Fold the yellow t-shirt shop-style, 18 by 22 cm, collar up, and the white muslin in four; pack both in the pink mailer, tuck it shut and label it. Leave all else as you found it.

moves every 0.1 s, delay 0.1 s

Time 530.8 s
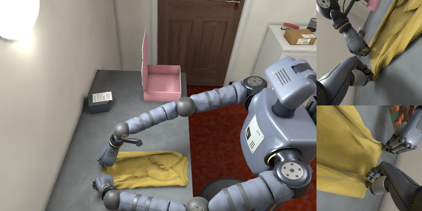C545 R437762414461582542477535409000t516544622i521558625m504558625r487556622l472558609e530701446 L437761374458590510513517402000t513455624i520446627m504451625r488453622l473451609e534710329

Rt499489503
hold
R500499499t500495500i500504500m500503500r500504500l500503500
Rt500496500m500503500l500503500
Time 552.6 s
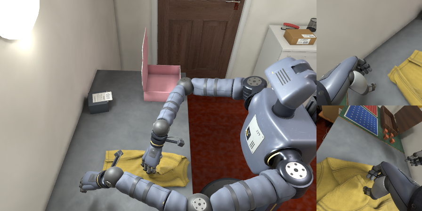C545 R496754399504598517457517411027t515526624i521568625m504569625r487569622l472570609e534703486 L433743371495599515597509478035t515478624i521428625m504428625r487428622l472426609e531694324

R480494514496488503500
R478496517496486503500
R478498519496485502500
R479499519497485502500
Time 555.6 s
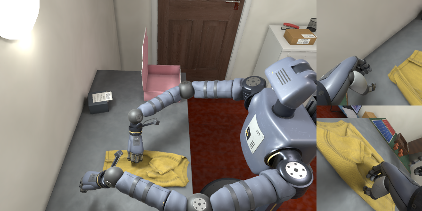C545 R474764419489599507513509401024t515528624i521566625m504567625r487566622l472568609e536709486 L433743371495599515597509478035t515478624i521428625m504428625r487428622l472426609e531694324

Rt501514496l500497500
Ri500495499m500497499r500498500
Rt500505499i500496499m500497499r500497500l500497500
Ri500496499m500497500
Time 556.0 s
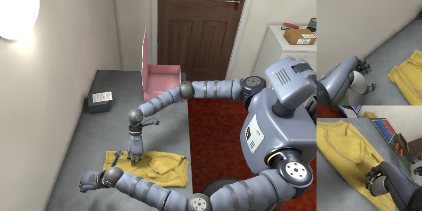C545 R474764419489599507513509401003t517543620i521559624m504563624r487562622l472564609e536709486 L433743371495599515597509478035t515478624i521428625m504428625r487428622l472426609e531694324

Rt500504499i499495499m500497500r500497500l500497500
Rt500505499m500497500
Rt500506498i499494498m500497499r500498500l500498500
Ri500493498m500497499r500498500l500498500
Rr500498500
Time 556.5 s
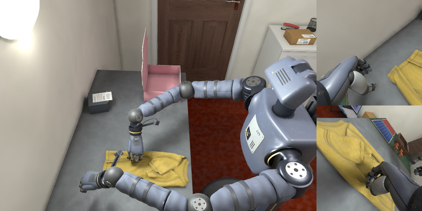C545 R474764419489599507513509401000t516544621i520559624m504559624r487558622l472559609e536709486 L433743371495599515597509478035t515478624i521428625m504428625r487428622l472426609e531694324

Rt501506498
Rt501507498m501498500r500499500l500499500
Ri500493498r500499500
Ri500492498m500498500l500498500
Rt500508497m500498500r500498500
Ri499491497m500497499
Ri499491497r500498500l500499500
Rt501509497
Rl500499500
Ri499490497
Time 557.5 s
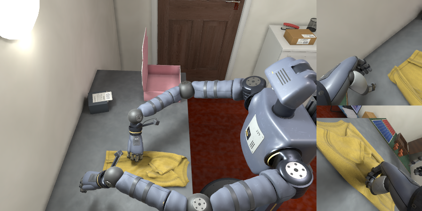C545 R474764419489599507513509401000t516545622i521558625m504556624r487554622l472556609e536709486 L433743371495599515597509478035t515478624i521428625m504428625r487428622l472426609e531694324

Rt501509496m500497499r500499500l500499500
hold
Rt501510496l500499500
R500497499501501500500
R500494499503501501500
R500493498504501501500i500489496r500499500
R500493498504502500500
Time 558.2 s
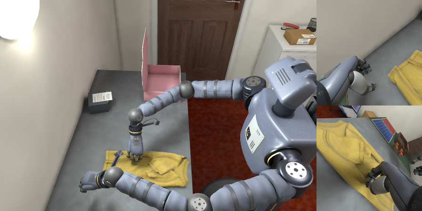C545 R474763419488599509512511401000t516545622i520558625m504555624r487553622l472555609e535708486 L433743371495599515597509478035t515478624i521428625m504428625r487428622l472426609e531694324

R501494497504502500500
R500496496504502501500l500499500
R500497495505501501500
R500498493506501501500
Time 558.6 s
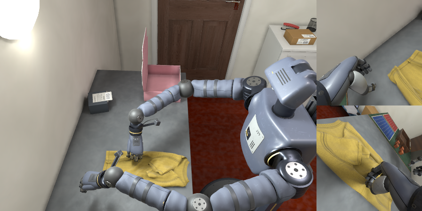C545 R474760418488598516509517402000t516545622i521558625m504555624r487552622l472554609e534706485 L433743371495599515597509478035t515478624i521428625m504428625r487428622l472426609e531694324

R500499492507502501500
R500499491506502501500
R500499491505501502500
R500500492505501502500
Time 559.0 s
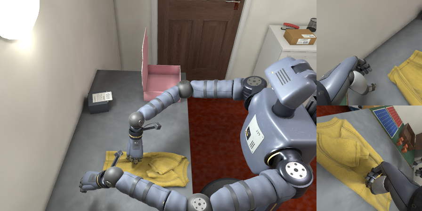C545 R474759415487596525507526404000t516545622i521558625m504555624r487552622l472554609e532703480 L433743371495599515597509478035t515478624i521428625m504428625r487428622l472426609e531694324

R500501492504501501500e496494490
R500503493503501501500
R500504494502501501500
R500505495502502501500
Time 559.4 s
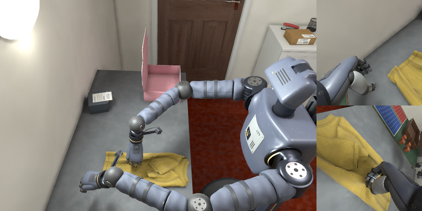C545 R473760412485594531505532405000t516545622i521558625m504555624r487552622l472554609e531702476 L433743371495599515597509478035t515478624i521428625m504428625r487428622l472426609e531694324

R500505496
R500505496501501500500
R500503497
hold
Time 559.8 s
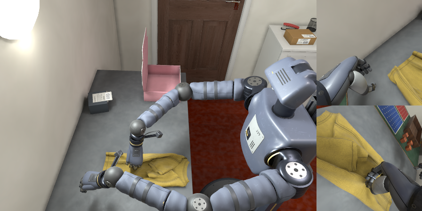C545 R473762410485593534502534406000t516545622i521558625m504555624r487552622l472554609e530702474 L433743371495599515597509478035t515478624i521428625m504428625r487428622l472426609e531694324

hold
hold
Rt501508497i499491497m500498500r500501500l500501500 L501500502500501499500
Rt500499500i499496499m500501501r500505500l500505500 L501501504500502499500
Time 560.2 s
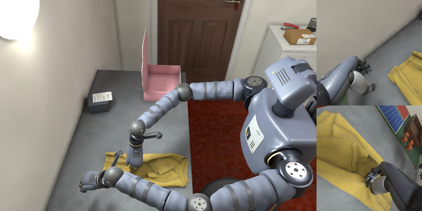C545 R473762410485593534502535406000t516545622i521558625m504555624r487552622l472554609e530702473 L433743371495599515597508478035t515478624i521428625m504428625r487428622l472426609e531694324

Rt499491502i500501499m500505501r500508500l500506500 L502501505500502499500
Rt499488502i500503500m500506501r500508500l501507500 L502501505500502499500
Rt500486502i500507500m500507501r500508500l500508500 L502501505499502499500
R500500499t500492501i500505501r500505500l500506500 L502502505499502499500
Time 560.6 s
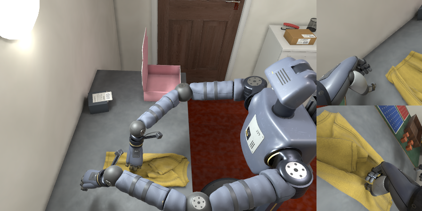C545 R473762410485593534502535406009t515535624i521559625m504560625r487560622l473561609e530702473 L433744373497599515597507475035t515478624i521428625m504428625r487428622l472426609e531694326

Rt500495500i500505500m500504500r500505500l500506500 L502501506500502499500
R500499499t500497500i500504500m500503500l500504500 L502502505
R500495499498501500500t500497500i500504500m500504500r500504500l500504500 L501502505500502499500
R500490499496502499500t500497500i500504500m500504500r500504500l500504500 L501502506500502499500
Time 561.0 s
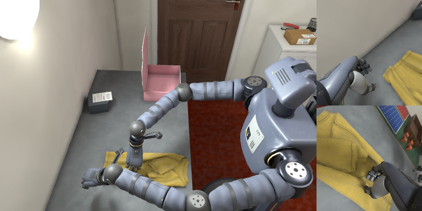C545 R473762410485593534502534406022t515528624i521565625m504565625r487566622l472568609e530702473 L434745375499599515596505473035t515478624i521428625m504428625r487428622l472426609e531695327

R499482501493505498500 L502502506500502499500
R497476502491508497500t500497500i500502500m500502500r500502500l500502500 L502503506500502499500
R495480503491511497500 L502503505500502499500
R494489505492512497500t500497500i500502500m500502500r500502500l500502500 L502503505
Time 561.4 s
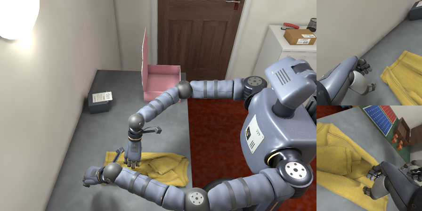C545 R473754410491597524494524403028t515525624i521568625m504569625r487569622l472571609e531701476 L435746378501599515595504470035t515478624i521428625m504428625r487428622l472426609e530695330

R492493508493513497500 L501503506500501499500
R489494511494515497500i500502500m500502500r500502500l500502500 L501504506500502499500
R487495512494516498500e502499509 L502504506500502499500
R487495513494516498500t500499500i500502500m500501500r500501500l500501500e503497511 L502504505
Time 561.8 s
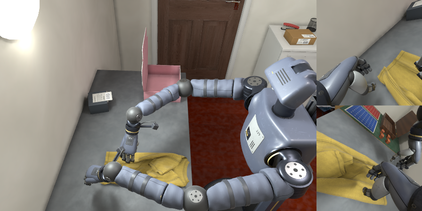C545 R469751413500599515474514404033t515523624i521571625m504571625r487571622l472573609e532701480 L436748380503599515594502467035t515478624i521428625m504428625r487428622l472426609e530696332

R486495513494517498500i500501500l500501500 L502503505500501499500
R485496513494517498500t500498500i500501500m500501500r500501500l500501500 L502504506500502499500
R484498512495517499500t500499500 L502504506
R484498511496517499500 L501504505500501500500
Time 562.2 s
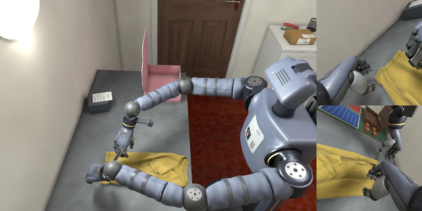C545 R462749418506600505451507413035t515522624i521572625m504572625r487572622l472574609e533701484 L436749383504599515594501465035t515478624i521428625m504428625r487428622l472426609e530697334

R485499508496516499500 L501503504500501500500
R485499505496516499500 L502504504
R486501503497515499500 L502504505500501499500
R485502502497515500500 L501504505
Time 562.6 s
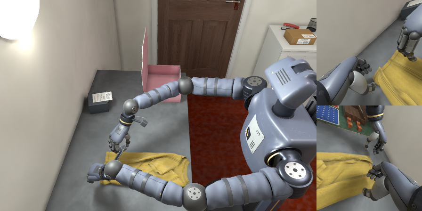C545 R456749421508600497431504428035t515522624i521572625m504572625r487573622l472574609e533701485 L437751385505599515593501464035t515478624i521428625m504428625r487428622l472426609e530698335

R485503502497515500500 L501503505500501500500
R486505502497514500500 L501504504
R485506501498514500500 L502504504500501500500
R485507500498513500500 L502504503
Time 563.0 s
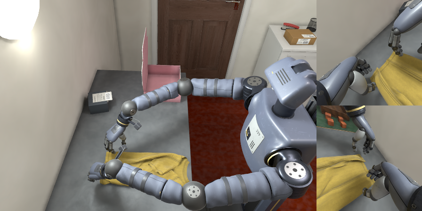C545 R449751422507599491417501445035t515522624i521572625m504572625r487573622l472574609e533702483 L437753387505599515593500463035t515478624i521428625m504428625r487428622l472426609e530699337

R486507499498513500500 L501504504
R486508499498513500500 L501504504
R486508498498512500500e496498486 L501504504499501499500
R487508499499511500500 L501503503
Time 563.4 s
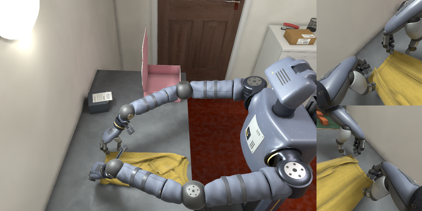C545 R443754421506599486407500462035t515522624i521572625m504572625r487573622l472574609e531703478 L438755388506599514593500462035t515478624i521428625m504428625r487428622l472426609e530700339

R492504499 L501502502500500500500
R498502499500502500500
hold
hold
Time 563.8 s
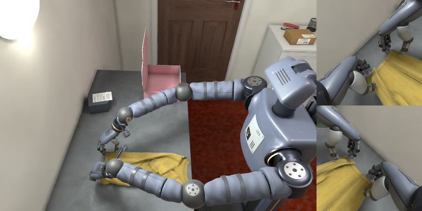C545 R440756420505599485405500470035t515522624i521572625m504572625r487573622l472574609e530702473 L438756389506599514592500462035t515478624i521428625m504428625r487428622l472426609e530700340

R501499503 L503498500499504500500t500499500
R501499504 L505497500497509501500t501500500r500501500l500501500
R500499505 L506497500496511502500t501496500i500502500m500501500
R500499505499500500500 L507498501496511502500t500499500i500501500e499496496
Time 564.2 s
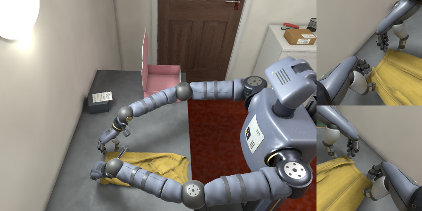C545 R440756422505599485405500470035t515522624i521572625m504572625r487573622l472574609e531702474 L440755389506599511589499454035t515478624i521428625m504428625r488428622l472426609e530700339

R500499506 L507498501496512501500t500496500i500502500m500502500
R501499505 L507498501496512502500t500501500i500499500m501500500r500501500l500501500
R501499506 L507499501496513502500t500497500i500502500m500501500
R501499506 L507499500496513502500t500501500i500499500r500501500
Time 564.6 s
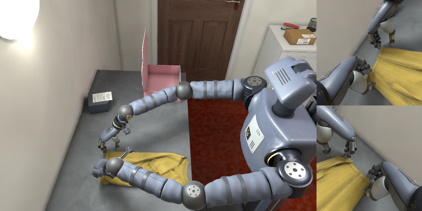C545 R440755424505599484405500470035t515522624i521572625m504572625r487573622l472574609e531702476 L442754389505600503579498439031t515476624i521429625m504430625r488429622l472427609e529699338

R500498506499500500500 L507499501496513502500t500496500i500502500m500501500
R500498506 L507499501496514503500t500501500i500499500r500501500l500501500
R500499507 L507500501496515503500t500497500i500502500m500501500
R501499506 L507500501496515503500t500501500i500499500m499500500r500501500
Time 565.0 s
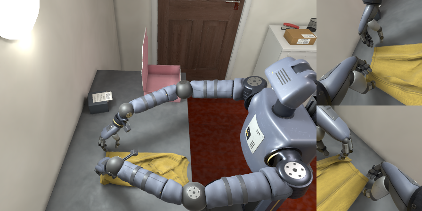C545 R440755427505599484405500470035t515522624i521572625m504572625r487573622l472574609e532702479 L445754389501600496564497424029t515474624i521430625m504430625r488430622l472428609e530699337

R501499506499500500500 L507500501496515503500t500501500i500501500m500501500
R500499506 L507501501496516503500t500501500r500501500l501501500
R500499506 L507501501497517503500t500501500
R501498507499500499500 L507501501497518504500t500501500i500499500
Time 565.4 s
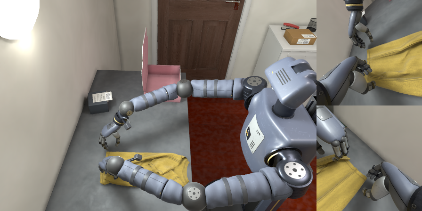C545 R440755429505598483405500470035t515522624i521572625m504572625r487573622l472574609e532703481 L448754390494599491544494411028t515474624i521431625m504431625r488431622l472429609e530700337

R501498507 L507502501497517504500t500497500i500502500m500501500
R500499506 L506503501497516503500t500501500i500499500m499500500
R500499506 L505503501498515503500t500496500i500503500m500501500
R501499506 L505503501499513503500t500501500i500499500e500499499
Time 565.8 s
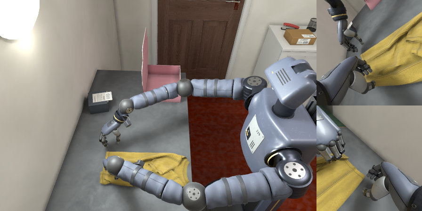C545 R440754432506598482405500470035t515522624i521572625m504572625r487573622l472574609e533703482 L450755390486598489521492402027t515474624i521431625m504432625r488431622l473429609e530701338

R501499505499500500500 L505504501499510503500i500501500
R501499505 L503504500499508503500
R500499506 L503506500499506502500
R500499506 L502509500500504501500m500499500
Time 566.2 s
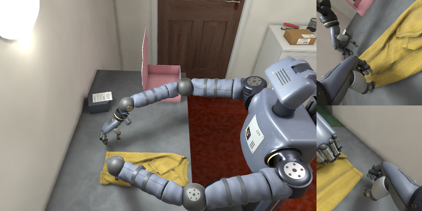C545 R440753435506598481405500470035t515522624i521572625m504572625r487573622l472574609e533703484 L452757390480597490506491401027t515474624i521432625m504433625r488431622l473429609e530701337

R500499505 L502513500500503501500
R501499504499500500500 L502515500
L501509501500501501500
R500500501 L500503500
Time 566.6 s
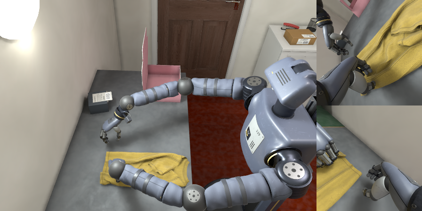C545 R440753437506598480405500470035t515522624i521572625m504572625r487573622l472574609e534703486 L453762390479597491503491400027t515474624i521432625m504432625r488431622l473429609e531704337

hold
Lt500498500i500502500m500503500r500503500l500503500
L500500500t500496500m500501500r500506500l500506500
Lt500498500i500502500m500502500r500502500l500502500
Lt500495499i500503499r500505500l500505500
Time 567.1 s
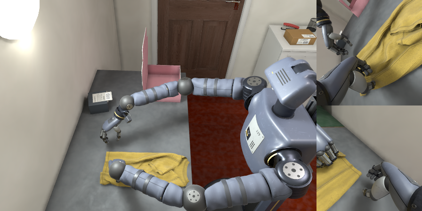C545 R440753437506598480405500470035t515522624i521572625m504572625r487573622l472574609e534703486 L452763390478597491502491400024t515473624i521434625m504433625r488434622l473432609e531705337

Lt500498500i500503500m500503500r500501500l500501500
Lt500496500i500502500m500501500r500503500l500504500
Lt501491498i500505499m500503499r500502500
Lt501483494i500509497m500505498r500504500l500503500
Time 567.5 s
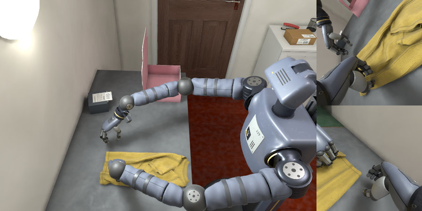C545 R440753437506598480405500470035t515522624i521572625m504572625r487573622l472574609e534703486 L452763390478597491502491400018t515469624i521437625m504435625r488437622l473435609e531705337

Lt501485495l500503500
hold
Li499504499m500502500r500501500
Lm500502500r500501500l500501500
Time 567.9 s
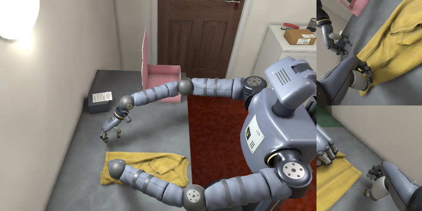C545 R440753437506598480405500470035t515522624i521572625m504572625r487573622l472574609e534703486 L452763391478597491502491400001t516456620i521442623m504440624r488441622l473440609e531705337

Li499505499m500502500r500502500l500501500
Lt501494498i500506499m500503500l500502500
Lr500502500
Lt501493498i500507498m500503499r500502500l500502500
Lt501492497m500503499r500502500l500502500
hold
Lt501491497i500508498r500501500
hold
Lm500503499r500501500l500501500
Lt501490496i499509497m500504499r500502500
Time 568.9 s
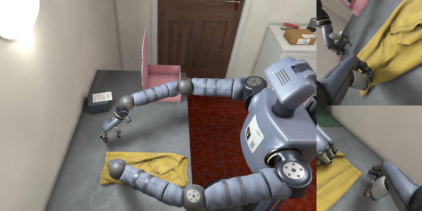C545 R440753437506598480405500470035t515522624i521572625m504572625r487573622l472574609e534703486 L452763391478597491502491400000t516457622i521443625m504443624r488446622l472444609e531705337

Ll500502500
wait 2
L500497500498500500500
L500493501497500501500
L500492502496500502500t501489496
